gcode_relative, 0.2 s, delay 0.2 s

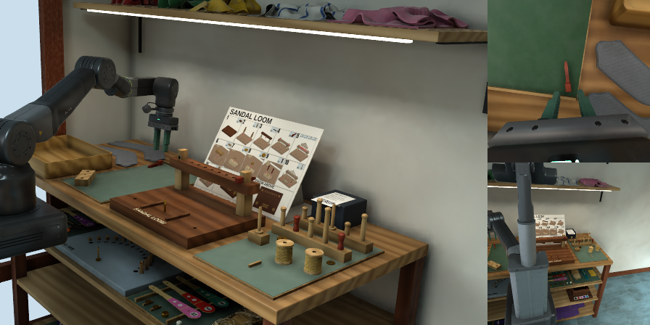R 748 276 74, -13 -3 -99, -20 98 -1, 34. Base. Camera -520 -1515 626, 66 70 -26, 73 -68 5

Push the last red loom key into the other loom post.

G91 G1 X-0.7 Y0.3 Z-17.9
